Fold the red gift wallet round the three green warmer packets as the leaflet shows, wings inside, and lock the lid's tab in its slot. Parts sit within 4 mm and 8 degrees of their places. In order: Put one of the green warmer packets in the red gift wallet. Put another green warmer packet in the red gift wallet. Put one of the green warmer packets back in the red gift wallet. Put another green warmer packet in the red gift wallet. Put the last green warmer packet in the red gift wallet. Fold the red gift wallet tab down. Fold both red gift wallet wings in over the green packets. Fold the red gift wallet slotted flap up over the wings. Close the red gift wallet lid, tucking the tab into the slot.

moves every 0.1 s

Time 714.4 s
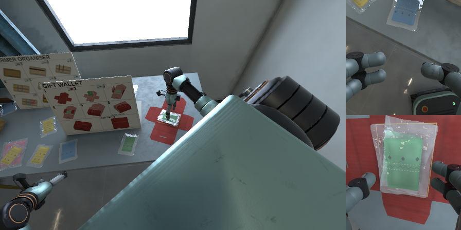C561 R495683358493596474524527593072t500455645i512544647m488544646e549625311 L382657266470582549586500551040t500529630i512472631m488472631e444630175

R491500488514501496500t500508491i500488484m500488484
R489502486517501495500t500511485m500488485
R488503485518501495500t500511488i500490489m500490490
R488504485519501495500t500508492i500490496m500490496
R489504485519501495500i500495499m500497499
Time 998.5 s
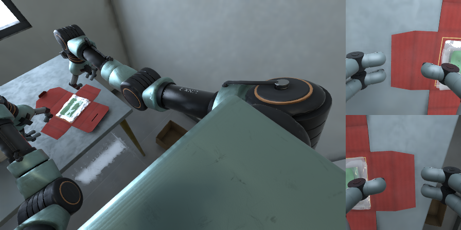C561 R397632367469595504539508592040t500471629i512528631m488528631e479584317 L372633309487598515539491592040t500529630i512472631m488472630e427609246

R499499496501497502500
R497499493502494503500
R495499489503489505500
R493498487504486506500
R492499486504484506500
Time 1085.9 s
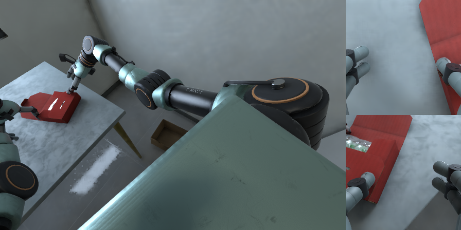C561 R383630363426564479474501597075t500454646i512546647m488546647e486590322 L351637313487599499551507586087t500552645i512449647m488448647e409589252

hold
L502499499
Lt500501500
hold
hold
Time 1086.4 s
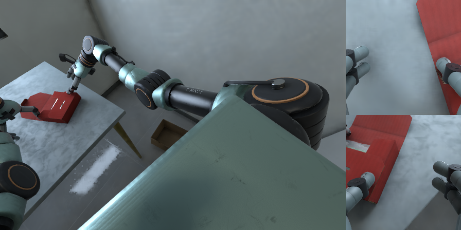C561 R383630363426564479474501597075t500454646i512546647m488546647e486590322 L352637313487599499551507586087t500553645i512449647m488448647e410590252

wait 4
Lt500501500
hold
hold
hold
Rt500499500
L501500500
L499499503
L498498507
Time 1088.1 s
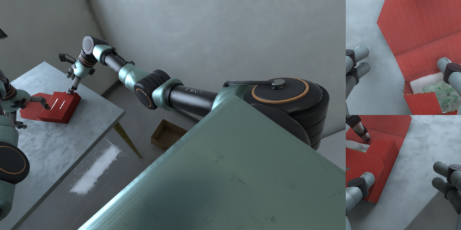C561 R383630363426564480474501597076t500453645i512546647m488546647e486590322 L353637326481598501552509585088t500553645i512449647m488448647e410577259

Rt500499500 L504499509
Le498475505
L503499499
hold
hold
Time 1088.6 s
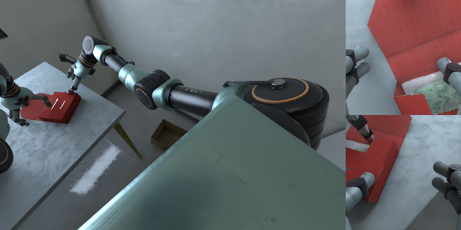C561 R383630363426564480474501597076t500453645i512546647m488546647e486590322 L354637328481598502552509585088t500553645i512449647m488448647e410567261

hold
Rt500500499
Rt500500499
Rt500501500 L500499495e500511499
Rt500500501 L500499491
L501499485
L502499482
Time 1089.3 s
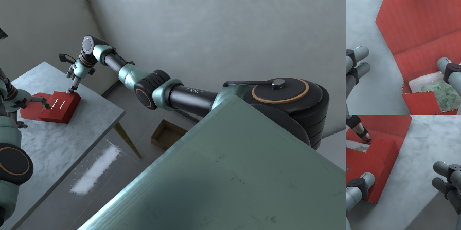C561 R383630363426564480474501597075t500453645i512546647m488546647e486591322 L354637325481598502552509585088t500553645i512449647m488448647e411579259

L501499483
L501499486
L502499491
L504500503
L506500514
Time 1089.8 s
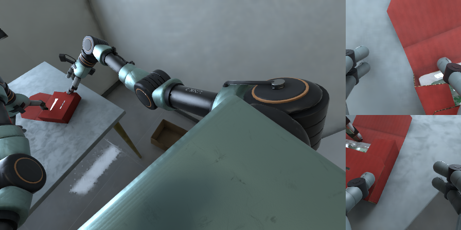C561 R383630363426564479474501597075t500454645i512546647m488546647e486590322 L355637322481598502552509585088t500553645i512449647m488448647e413588256

L508499520t500499500
L508498521
L507498515
L504498506
hold
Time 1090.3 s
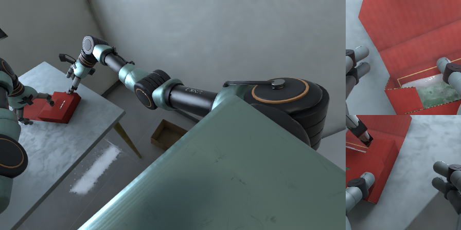C561 R383630363426564479474501597075t500453645i512546647m488546647e486590322 L357637330481598501551509585087t500553645i512449647m488448647e412573262

Rt500501501
hold
Rt500501500
hold
L501500497
hold
L502499497
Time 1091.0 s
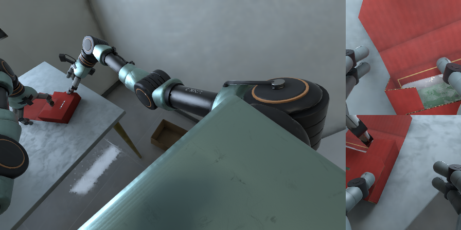C561 R383630363426564479474501597075t500454645i512546647m488546647e486590322 L357637329481598502552509585087t500553645i512449647m488448647e412574261

hold
hold
L503497495501495497500
L506496492501490494500
L507495490501487492500
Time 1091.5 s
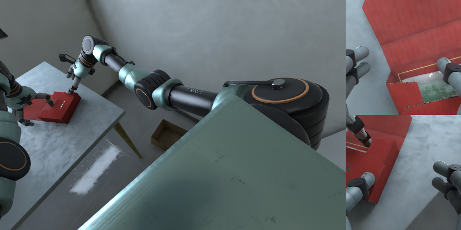C561 R383630363426564479474501597075t500454645i512546647m488546647e486590322 L359636328486599501544505590087t500553645i512449647m488448647e412575261

L508495491501488493500
L513497490501492496500
L519500490501497498500
L515503493
L507504497
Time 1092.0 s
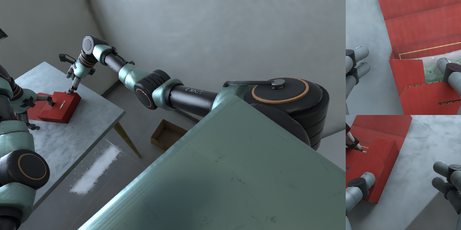C561 R383630363426564479474501597075t500454645i512546647m488546647e486590322 L365636324491600502536501593087t500553645i512449647m488448647e415587258

L501504499
L500504499
Rt500500501
Rt500500501 Lt500501500
Rt500499500 L500503499499500500500
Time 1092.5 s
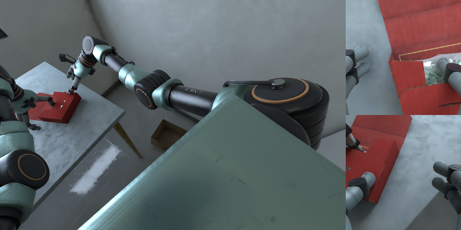C561 R383630363426564480474501597075t500454646i512546647m488546647e485590322 L365637325491600502536501593087t500553645i512449647m488448647e415587258

hold
hold
hold
L501502498
hold
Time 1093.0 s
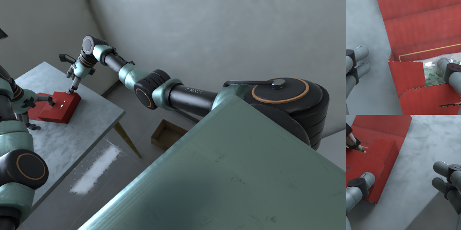C561 R383630363426564480474501597075t500453645i512546647m488546647e485590322 L364637325491600502536501593088t500554645i512449647m488448647e415586258

Lt500499501
hold
hold
hold
hold
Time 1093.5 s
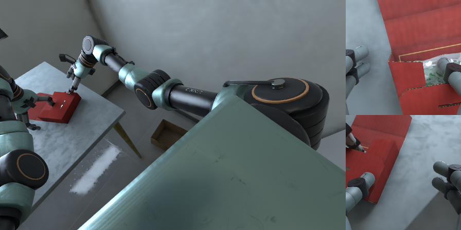C561 R383630363426564480474501597075t500453645i512546647m488546647e485590322 L364637325491600503535501593088t500554646i512449647m488448647e415586258

L500502498
L498502499t500498500
L497502499
L497502498
L497502498
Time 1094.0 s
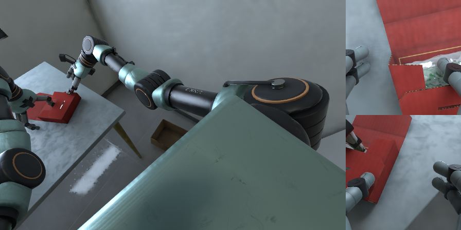C561 R383630363426564480474501597075t500453645i512546647m488546647e485590322 L363637325492600503536501593088t500553646i512449647m488448647e414585258

Rt500501500 L497502498t500498500
hold
hold
L499502498
hold
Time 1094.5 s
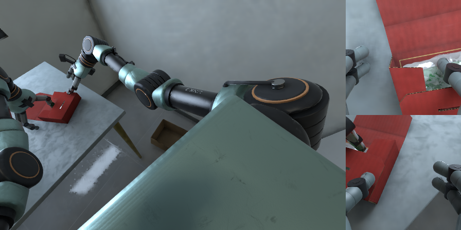C561 R383630363426564480474501597075t500454645i512546647m488546647e485590322 L363637325492600502536501593087t500553645i512449647m488448647e413584258

hold
hold
hold
hold
Rt500500501
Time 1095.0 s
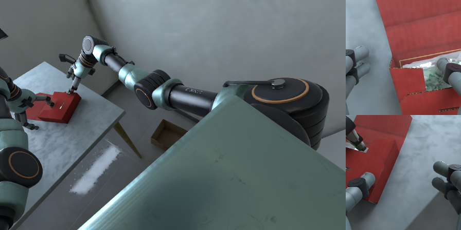C561 R383630363426564479474501597075t500454645i512546647m488546647e485590322 L363637325491600502536501593087t500553645i512449647m488448647e413583258

L500501497
L500499497
L500497498
L501493498
L498490499500501502500
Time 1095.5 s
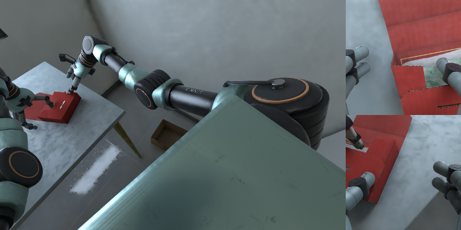C561 R383630363426564479474501597075t500453646i512546647m488546647e486590322 L363635325491600502536502593086t500552646i512449647m488448647e413583258

L491487500501505505500t500501500
Rt500500499 L485485502502508507500
L483484502502508508500
L487488501502507507500
L493493500
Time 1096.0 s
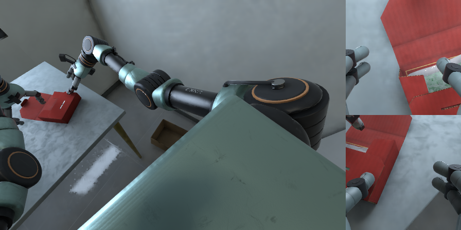C561 R383630363426564479474501597075t500453645i512546647m488546647e486590322 L355628326480598507547503588087t500553646i512449647m488448647e413583258

hold
hold
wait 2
Rt500501501
L501500500
L501500501
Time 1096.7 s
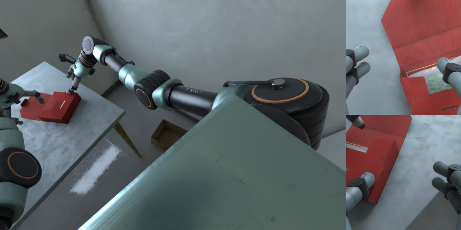C561 R383630363426564479474501597075t500454645i512546647m488546647e486590322 L355628326480598507547503588087t500553646i512449647m488448647e413584258

hold
hold
hold
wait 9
L497499500503502502500t500492500i500507500m500508500
L492499501506504505500t500488494i500511495m500512494
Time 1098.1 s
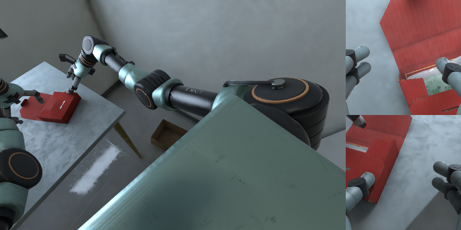C561 R383630363426564479474501597075t500453646i512546647m488546647e486590322 L354628327478597510548502588081t500549645i512451647m488451646e413584258

L487499502510506507500i500511494m500512493
L483498504512508508500t500493493i500512486m500513485
L482499505513509509500t500494492i500512487m500512488
L481499504514509510500t500489489i500510490m500510491
L481499505515509511500i500503496m500504497
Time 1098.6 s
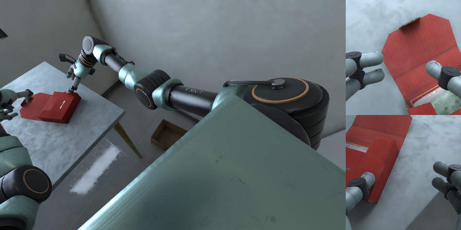C561 R383630363426564479474501597075t500454646i512546647m488546647e486590322 L345628330467588534561492579045t500533632i512470631m488471631e413595251

L480499505514509510500i500502499m500502499
L480499505514509510500t500499504i500502499m500504499
L480500505514509510500t500508506i500502500m500501500
L483505505513509509500t500501500i500501500
L486510504511507508500t500498496
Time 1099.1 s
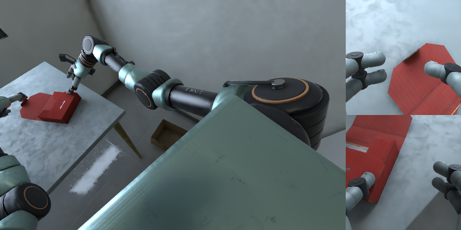C561 R383630363426564479474501597075t500454646i512546647m488546647e486590322 L334629333461570559575487565043t500533632i512472631m488473630e411603242

L493516503507504505500t500496496i500503499m500502499
Rt500500499 L500521502503502502500t500492497i500508498m500507498
L503522501t500498499i500501500m500501500
L503518501t500499500i500498501m500497501
L502511500t500502500
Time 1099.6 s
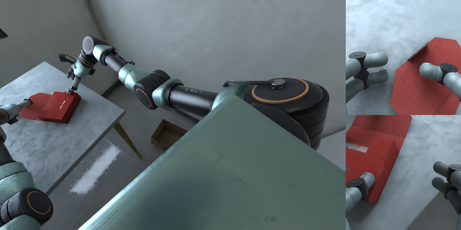C561 R383630363426564479474501597075t500453645i512546647m488546647e486590322 L334639335460566563577486563037t500528629i512474630m488474630e412606239

Lm500497501
Rt500501501 L501499500t500501500
Li500499500
L501499500
hold
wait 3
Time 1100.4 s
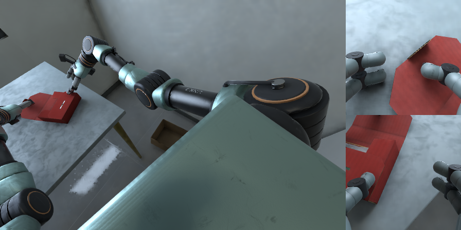C561 R383630363426564479474501597075t500454645i512546647m488546647e486590322 L334639335460566563577486563040t500529629i512472631m488472631e412606240

L500499500
hold
hold
hold
hold
hold
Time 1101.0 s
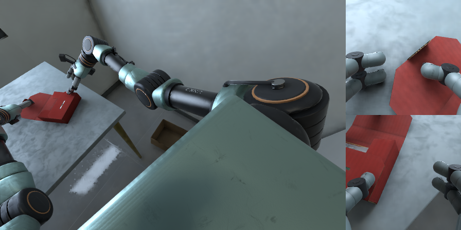C561 R383630363426564479474501597075t500454645i512546647m488546647e486590322 L334639335460566563577486563040t500529629i512472631m488472631e411605240

hold
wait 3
L505499503
L509499505
L508499505
Rt500500501 L504498502
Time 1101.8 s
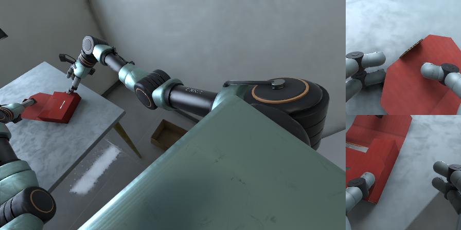C561 R383630363426564479474501597075t500454645i512546647m488546647e486590322 L336639336460566563577486563040t500529629i512472631m488472631e413606240

L503494500
L505490499
L507487500
L509485500501501500500
L512485497503507497500
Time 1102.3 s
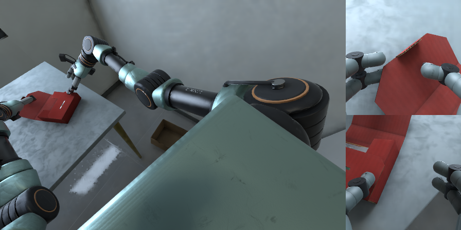C561 R383630363426564479474501597075t500454646i512546647m488546647e486590322 L339634337460566564577486562040t500529629i512472631m488472631e415607241

L515485493506513494500
Rt500500499 L515485490507517493500
L516486491507518493500t500504500i500496499m500496499
L517487492504516494500t500507506i500486511m500486511
Rt500501500 L518489493502513494500t500513514i500482517m500482516
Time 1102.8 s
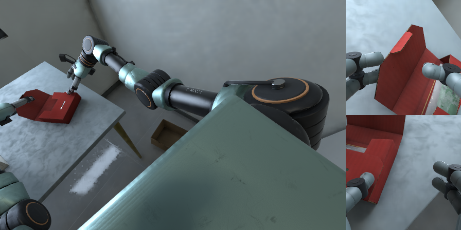C561 R383630363426564479474501597076t500453645i512546647m488546647e486590322 L347627333486562577588472538047t500532630i512467633m488467633e410609233

L519489494500512494500t500515515i500484516m500485516
L518490494500512495500i500491509m500493507
L517489495500512495500i500495505m500500501
L517490495500512495500i500498503m500503499
Rt500502501 L517489496497509495500i500504499
